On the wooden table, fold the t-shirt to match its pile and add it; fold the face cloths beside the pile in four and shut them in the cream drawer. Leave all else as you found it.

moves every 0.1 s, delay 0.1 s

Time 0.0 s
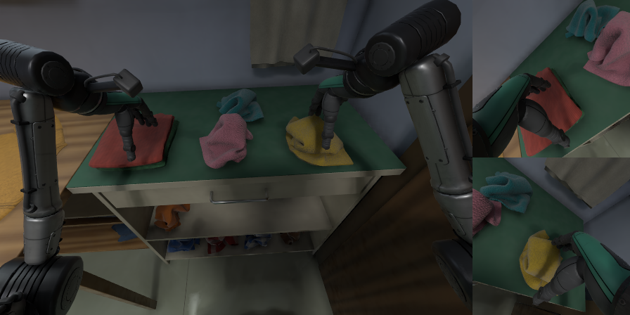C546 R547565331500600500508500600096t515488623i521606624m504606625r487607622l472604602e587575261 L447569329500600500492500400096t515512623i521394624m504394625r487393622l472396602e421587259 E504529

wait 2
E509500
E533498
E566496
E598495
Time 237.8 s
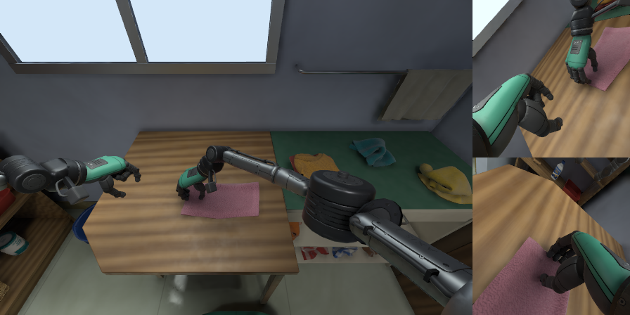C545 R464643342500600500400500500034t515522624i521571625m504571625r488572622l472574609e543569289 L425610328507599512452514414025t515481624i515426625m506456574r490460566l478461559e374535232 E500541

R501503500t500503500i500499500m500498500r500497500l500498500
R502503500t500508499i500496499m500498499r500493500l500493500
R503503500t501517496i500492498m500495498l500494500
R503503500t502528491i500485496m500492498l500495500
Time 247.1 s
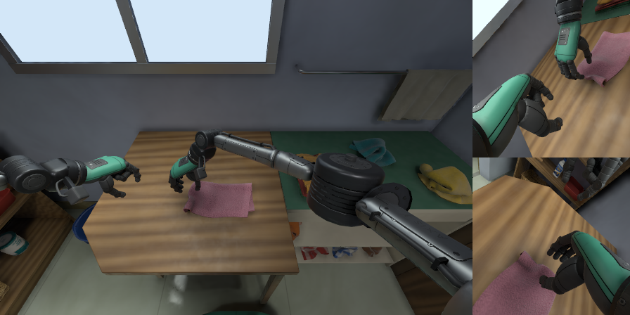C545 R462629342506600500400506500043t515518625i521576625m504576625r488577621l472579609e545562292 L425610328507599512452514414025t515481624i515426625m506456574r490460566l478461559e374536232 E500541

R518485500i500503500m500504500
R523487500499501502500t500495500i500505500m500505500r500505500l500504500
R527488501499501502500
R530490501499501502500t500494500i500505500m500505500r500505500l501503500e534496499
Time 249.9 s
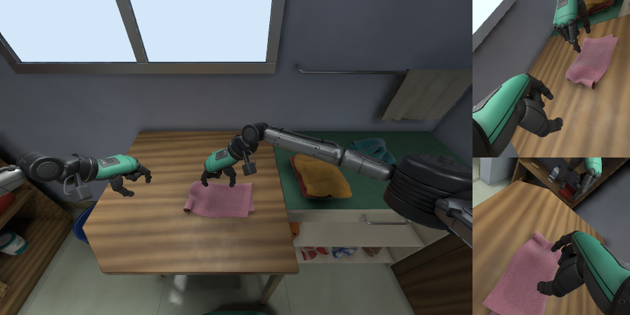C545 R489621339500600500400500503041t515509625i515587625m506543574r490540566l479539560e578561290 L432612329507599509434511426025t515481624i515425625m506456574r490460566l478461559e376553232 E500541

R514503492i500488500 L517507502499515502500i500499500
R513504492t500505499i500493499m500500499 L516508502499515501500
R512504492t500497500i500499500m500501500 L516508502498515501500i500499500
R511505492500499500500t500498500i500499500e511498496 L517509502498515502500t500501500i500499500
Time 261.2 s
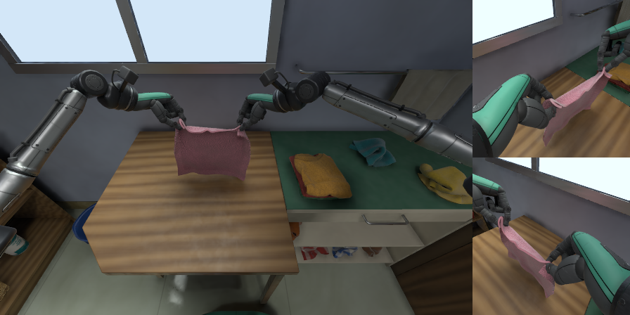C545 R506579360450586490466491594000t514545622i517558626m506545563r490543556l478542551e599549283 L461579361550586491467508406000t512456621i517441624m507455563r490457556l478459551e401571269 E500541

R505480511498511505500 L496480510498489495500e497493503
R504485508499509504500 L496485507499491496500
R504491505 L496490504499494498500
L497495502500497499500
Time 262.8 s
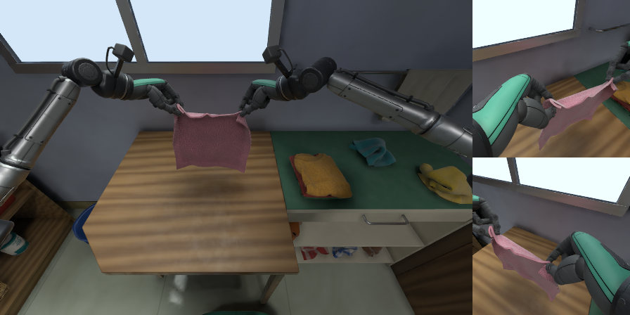C545 R507572365442581495481492598000t513545622i517557626m506545563r490543556l478542551e600548284 L461571365558581496483508402000t512456621i517441624m507455563r490457556l478459551e401569270 E500541

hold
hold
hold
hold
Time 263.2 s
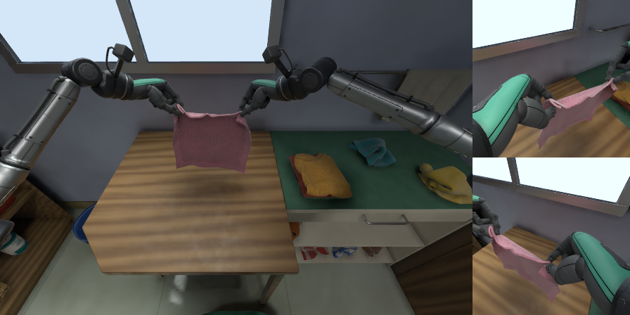C545 R507572365442581495481492598000t513545622i517557626m506545563r490543556l478542551e600548284 L461571365558581496483508402000t512456621i517441624m507455563r490457556l478459551e401569270 E500541

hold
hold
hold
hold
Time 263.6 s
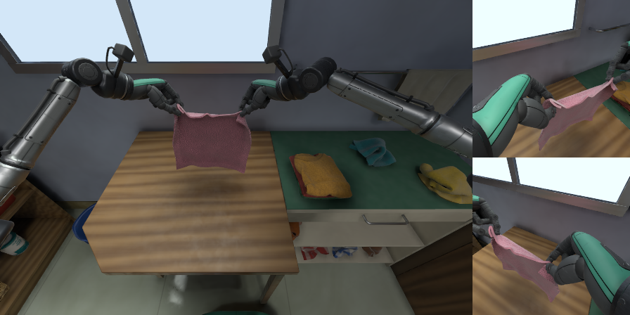C545 R507572365442581495481492598000t513545622i517557626m506545563r490543556l478542551e600548284 L461571365558581496483508402000t512456621i517441624m507455563r490457556l478459551e401569270 E500541

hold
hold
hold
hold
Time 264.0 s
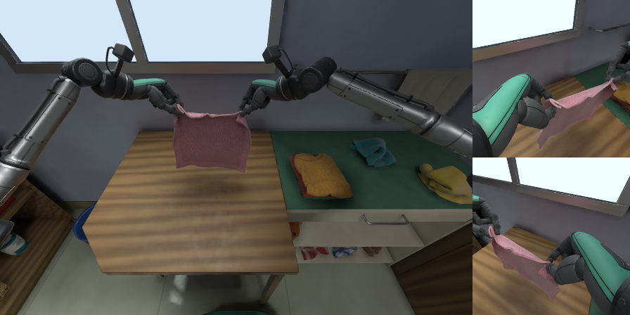C545 R507572365442581495481492598000t513545622i517557626m506545563r490543556l478542551e600548284 L461571365558581496483508402000t512456621i517441624m507455563r490457556l478459551e401569270 E500541

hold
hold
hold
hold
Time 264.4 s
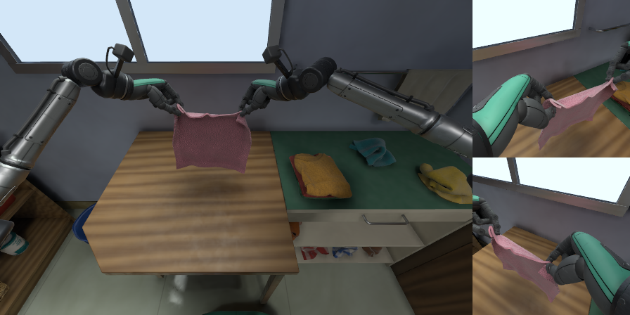C545 R507572365442581495481492598000t513545622i517557626m506545563r490543556l478542551e600548284 L461571365558581496483508402000t512456621i517441624m507455563r490457556l478459551e401569270 E500541

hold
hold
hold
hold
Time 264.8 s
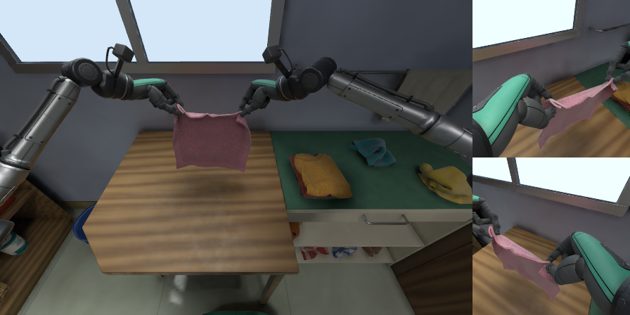C545 R507572365442581495481492598000t513545622i517557626m506545563r490543556l478542551e600548284 L461571365558581496483508402000t512456621i517441624m507455563r490457556l478459551e401569270 E500541

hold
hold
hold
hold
R502505501500501499500e501497500 L498504500500499501500
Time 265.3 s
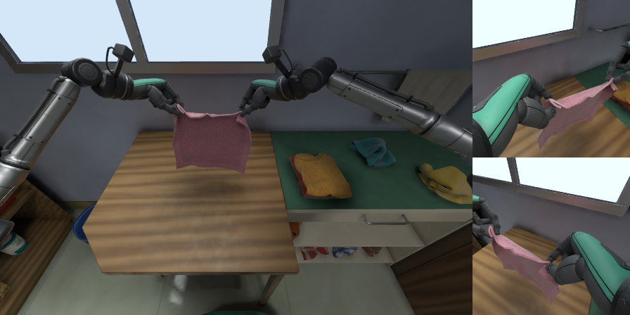C545 R507572365442581495481492598000t513545622i517557626m506545563r490543556l478542551e600548284 L461571365558581496483508402000t512456621i517441624m507455563r490457556l478459551e401569270 E500541

R500511501500502498500 L499510500500499502500
R500515501501502497500 L500516500501499503500
R499517500501502497500 L500518499501499503500
R500518497501501498500 L500519496501500503500
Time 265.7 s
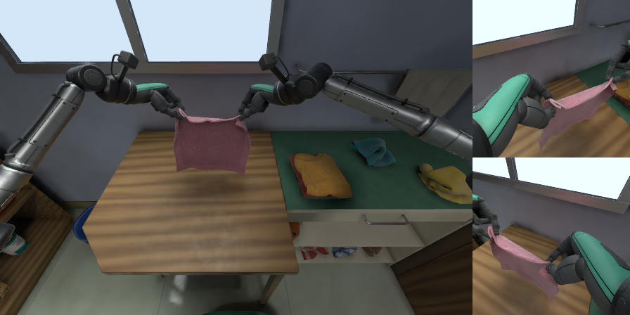C545 R506576365443582497482492598000t513545622i517557626m506545563r490543556l478542551e599548284 L462575365556583497483508402000t512456621i517441624m507455563r490457556l478459551e401571269 E500541

R501518494 L499517493
R502517489 L499517488
R501516485 L499516485
R501515483 L499515484
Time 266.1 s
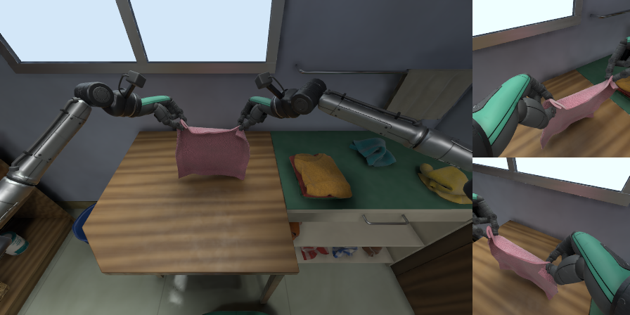C545 R506584362445583498483491598000t513545622i517557626m506545563r490543556l478542551e600551282 L462584362554584498483508402000t512456621i517441624m507455563r490457556l478459551e400574265 E500541

R501515483 L499514483
R501514483 L499514483
R502513483 L499513483
R501513483 L499512483
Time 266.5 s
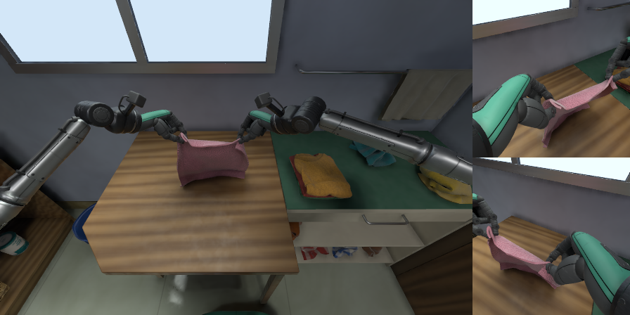C545 R506590355445583498483491598000t513545622i517557626m506545563r490543556l478542551e603554279 L462590355554584498483509402000t512456621i517441624m507455563r490457556l478459551e396576258 E500541

R501513483e507502493 L499512483
R501512483 L499512482
R501512482 L499512482
R501512482 L499512482
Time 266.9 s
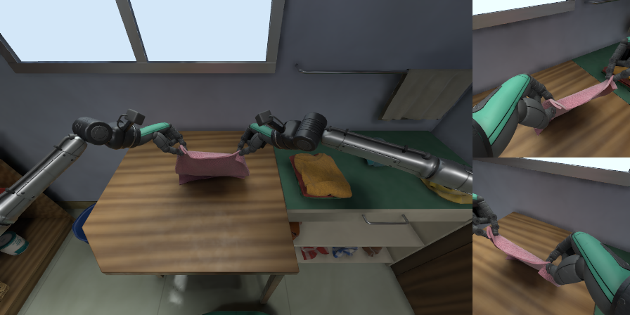C545 R506596348445583498483491598000t513545622i517557626m506545563r490543556l478542551e606555275 L462596347554584498483509402000t512456621i517441624m507455563r490457556l478459551e393577251 E500541

R501512482 L499512482
R501512483 L499513483
R501512483 L499513483
R501513483 L499513483
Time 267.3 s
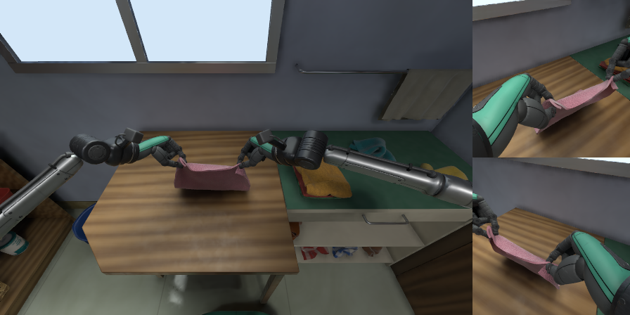C545 R506601340445583498483491598000t513545622i517557626m507545563r490543556l478542551e609558271 L462601340554584498483509402000t512456621i517441624m507455563r490457556l478459551e390577244 E500541

R501513483 L499512483
R501513483 L499512483
R501513483 L499513483
R501513483 L499513483
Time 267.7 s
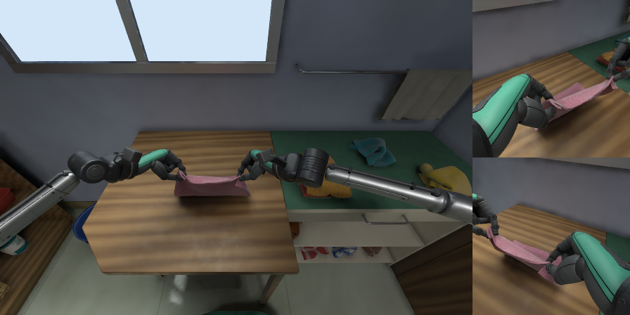C545 R506607333445583498483491598000t513545622i517557626m507545563r490543556l478542551e611561267 L462607333554584498483509402000t512456621i517441624m507455563r490457556l478459551e387575237 E500541

R501513484 L499513484
R501510487 L499510487
R501507491 L499507490
R501504495 L499503495
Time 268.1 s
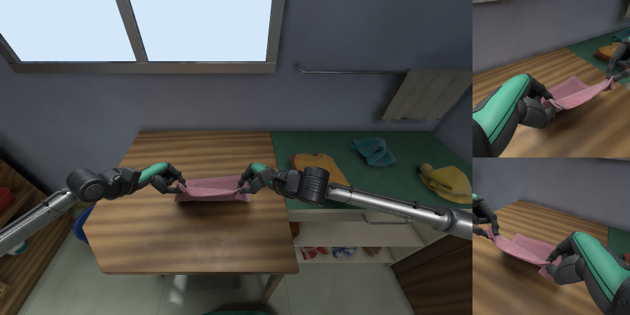C545 R506612326445583498483491598000t513545622i517557626m507545563r490543556l478542551e612564264 L462612326554584498483508402000t512456621i517441624m507455563r490457556l478459551e385574232 E500541

L499501498
hold
hold
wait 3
R500499506499500499500 L499499505500499501500
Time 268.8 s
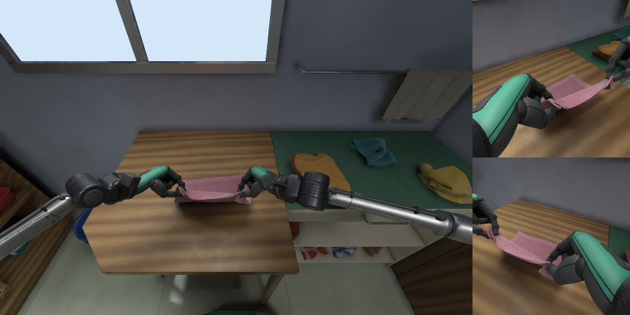C545 R506614325445583498483491598000t513545622i517557626m507545563r490543556l478542551e612565263 L462613324554584498483508402000t512456621i517441624m507455563r490457556l478459551e385573230 E500541

R499499511499500498500e495494510 L499499510
R499500516499499497500 L499500515499498502500
R499500519499498497500 L499500517499498503500
R498500520498498497500 L500500517499498503500
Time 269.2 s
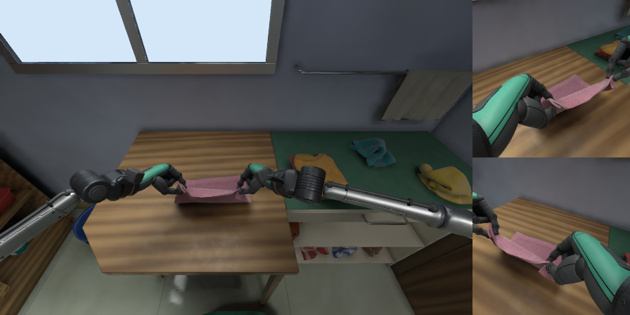C545 R506614329447585497482492598000t513545622i517557626m506545563r490543556l478542551e610564266 L462614328553585498484507401000t512456621i517441624m507455563r490457556l478459551e387576233 E500541

R498499520499499496500 L500500517499497503500
R498501519498499496500 L500501516498498502500
R498503518497499497500 L499502516497499502500
R498504518497499498500 L499505516497499502500
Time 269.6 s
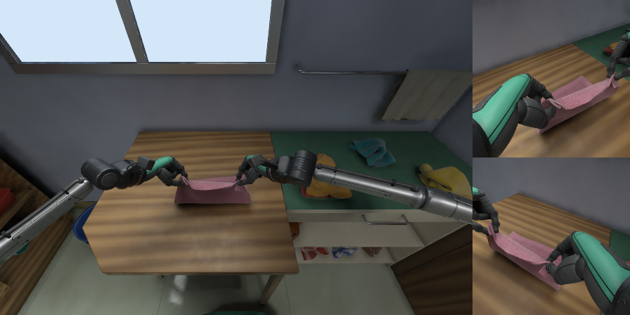C545 R505615337451587493479496598000t513545622i516557626m506545563r490543556l478542551e606562273 L462615335550587497487504401000t512456621i517441624m507455563r490457556l478459551e391579240 E500541

R497506518497499498500 L498507516497498502500
R498509517497499498500 L498509515497499502500
R498511517497499497500 L498510515497499502500
R498512516497499497500t506527485 L498512514497499502500
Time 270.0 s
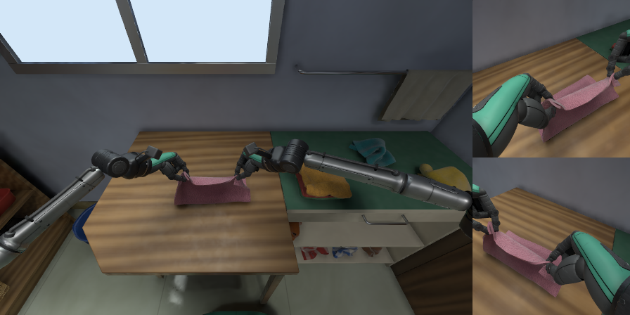C545 R504618344454588488477502597000t513545622i516557626m507545563r490543556l478542551e601561278 L461618342548588493488499401000t512456621i517441624m507455563r490457556l478459551e395582246 E500541

R498512516497500498500 L498512514496499502500
R498512515497500498500 L498512513496498502500
R498512515497499497500 L498512512497498502500
R498512514496499497500e484498511 L499512512497499502500
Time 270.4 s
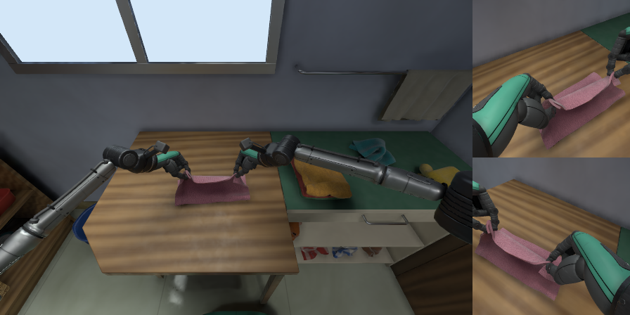C545 R503623351457589483476507597000t513545622i516557626m506545563r490543556l478542551e594562282 L461623348545588489490493401000t511456621i517442624m507455563r490457556l478459551e399583252 E500541

R498512513496500497500 L499512512496500502500
R499513513496500497500 L499513511495500502500
R499514513496499498500 L499514511495499502500
R499515512496499498500 L499515511495499502500
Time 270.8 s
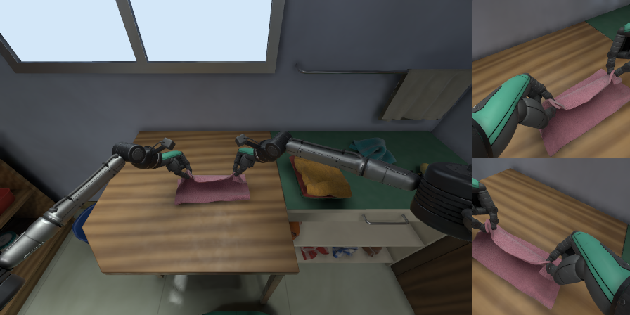C545 R502629357461589476475515596000t513545622i516557626m506545563r490543556l478542551e586562287 L460628353543589484491486401000t511456621i517442624m507455563r490457556l478459551e404584258 E500541

R498515512496500497500 L499515510495500502500t508473486
R498515512495500497500 L499515509495500502500
R498515511496500498500 L499515509496499502500
R499513508497500498500 L499512507497499501500
